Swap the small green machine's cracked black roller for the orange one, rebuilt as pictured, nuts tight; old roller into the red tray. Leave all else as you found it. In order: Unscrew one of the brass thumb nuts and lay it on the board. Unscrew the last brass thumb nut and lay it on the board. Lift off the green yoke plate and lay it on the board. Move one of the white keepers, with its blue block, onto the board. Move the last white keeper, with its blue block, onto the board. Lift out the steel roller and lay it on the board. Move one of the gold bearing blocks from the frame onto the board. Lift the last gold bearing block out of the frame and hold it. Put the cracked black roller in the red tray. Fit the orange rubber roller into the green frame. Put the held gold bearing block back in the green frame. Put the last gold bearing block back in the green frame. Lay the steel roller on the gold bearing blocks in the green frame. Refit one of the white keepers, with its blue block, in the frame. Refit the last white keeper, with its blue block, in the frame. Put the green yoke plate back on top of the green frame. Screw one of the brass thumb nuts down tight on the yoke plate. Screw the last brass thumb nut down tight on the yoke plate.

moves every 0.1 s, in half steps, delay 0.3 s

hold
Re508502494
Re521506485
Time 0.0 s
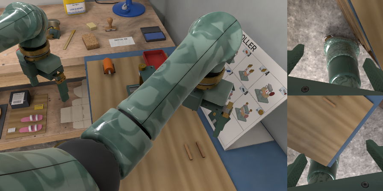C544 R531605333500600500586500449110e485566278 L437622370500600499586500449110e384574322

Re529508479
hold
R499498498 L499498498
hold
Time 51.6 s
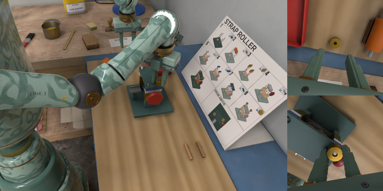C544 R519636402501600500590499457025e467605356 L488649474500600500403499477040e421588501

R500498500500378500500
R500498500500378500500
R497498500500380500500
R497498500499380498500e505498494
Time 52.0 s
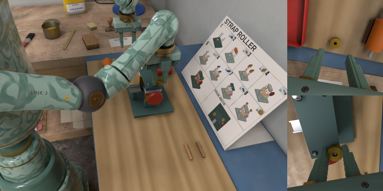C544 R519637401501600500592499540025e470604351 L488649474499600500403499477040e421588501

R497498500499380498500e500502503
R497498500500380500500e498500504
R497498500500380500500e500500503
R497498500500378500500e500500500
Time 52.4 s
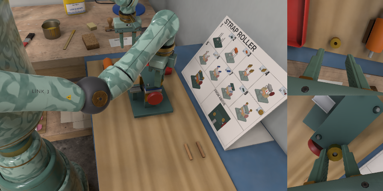C544 R519636402501600500526500597025e473602349 L488649474499600500403499477040e421588501

R499498498500378500500e500500500
R499498498500380500500e500500500
R499498498499380498500e500502500
R499498498499378498500e502502499
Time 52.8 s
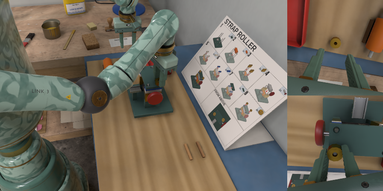C544 R519636402501600500441501581025e472602349 L488649474499600500403499477040e421588501

R499498498499378498500e500500500
R500498497499380498500e499500498
R500498497499380498500e500502500
R500498497499378498500
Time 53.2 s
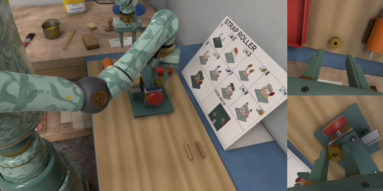C544 R519636402501600500400501504025e472602349 L488649474499600500403499477040e421588501

R500498497499378498500
R500498497499388498515 L499498498
R500498497499430498513
R500498500500474500500
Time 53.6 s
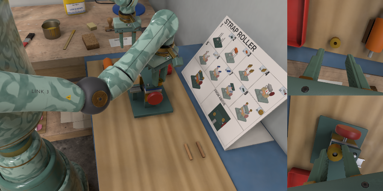C544 R519636402501600500434501424025e473602348 L488649474499600500403499477040e421588501

R498500501
R498500501500508500500
R499500498500550500500
R499500498502596499500
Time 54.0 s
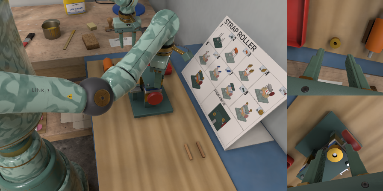C544 R519636401501600500472500404038e475600346 L488649474499600500403499477040e421588501

R498498501502616499500
R498498501500620500500
R499500498500620500500
R499500498500620500500
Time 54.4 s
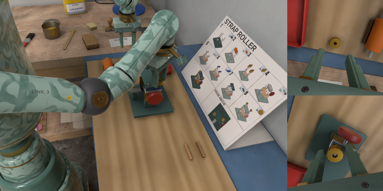C544 R519636401502600500431501427038e473602348 L488649474499600500403499477040e421588501

R499500498500622500500
R498498501500620500500e485502521
R497500500497620500500e491500511
R499500498497620500500e496500505
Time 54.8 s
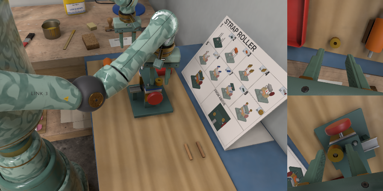C544 R519636402501600500400501508038e469605352 L488649474499600500403499477040e421588501

R500500500500620500500e498500501
R500498500502620499500e500500500
R500498500500622500500e498498501
R499498498500622500500e500500500
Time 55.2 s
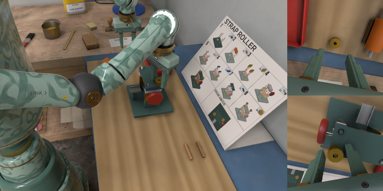C544 R519636401501600499444501583038e467605355 L488649474499600500403499477040e421588501

R500498500499620498500e502500499
R499500498499620498500e500500497
R499500498500622500500e500500500
R499498498503620500500e502500499
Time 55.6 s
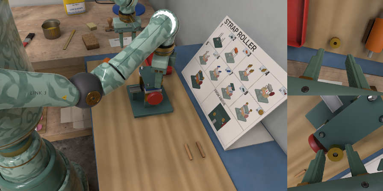C544 R519636402500600500530500595038e467605356 L488649474499600500403499477040e421588501

R500498500500620500500e502500499
R500498500500622500500e500500500
R498500501500620500500e497502502
R500500500500612500478e498500501
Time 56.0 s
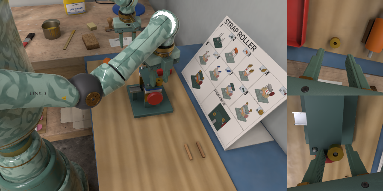C544 R519636401501600500593499537038e467605355 L488649474499600500403499477040e421588501

R499500498500572500500
R499498498
hold
hold
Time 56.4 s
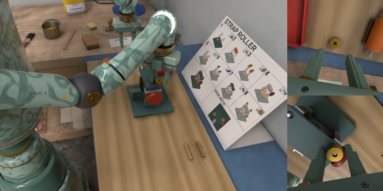C544 R519636402501600500590499456025e467605356 L488649474499600500403499477040e421588501

R499498498500500500500
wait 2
R499498498500450500500
R500498500500400500500e518492477
R499498498500380500500
R499498498500378500500
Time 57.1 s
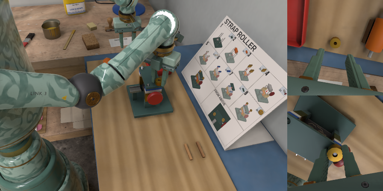C544 R519636402501600500587499451025e467605356 L488649474499600500403499477040e421588501

R499498498500378500500
R499498498500378500500
R499498498500378500500e510492490
R499498498500378500500e502496496
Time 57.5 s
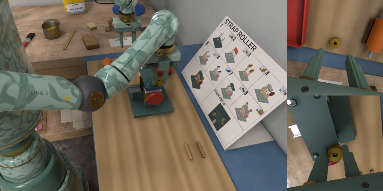C544 R519636402501600500596499529025e470604351 L488649474499600500403499477040e421588501

R499498498499378498500e500500500
R499498498499380498500e500500500
R499498498500380500500e502500499
R499498498500378500500e502498499
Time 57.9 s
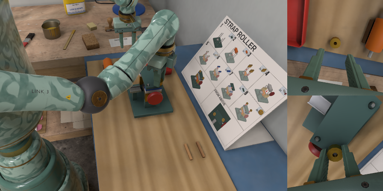C544 R519636402500600500537500593025e472602349 L488649474499600500403499477040e421588501

R499498498499378498500e500500500
R499498498499378498500e502500499
R499498498499380498500e500502500
R499498498499380498500e500502500
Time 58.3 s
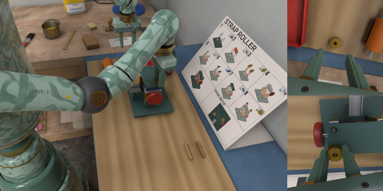C544 R519636402501600500450501587025e472602349 L488649474499600500403499477040e421588501

R499498498499380498500e500500500
R499498498499378498500e502500499
R499498498499378498500e500502500
R499498498499380498500
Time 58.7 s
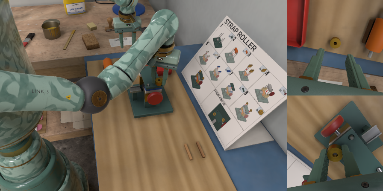C544 R519636402501600500401501516025e472602349 L488649474499600500403499477040e421588501

R499494498500380500500
R499490498500386500500
R500492500500428500500
R500496500500474500500
